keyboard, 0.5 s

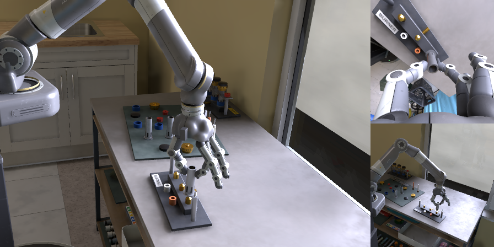R 54 609 1015, 4 100 -2, 91 -5 -41, 19, tips 0 -22 175, 30 94 177, 0 21 178, -30 95 176. Base. Camera 759, 3 42 91, 100 -6 0

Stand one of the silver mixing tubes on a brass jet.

> f2 x15
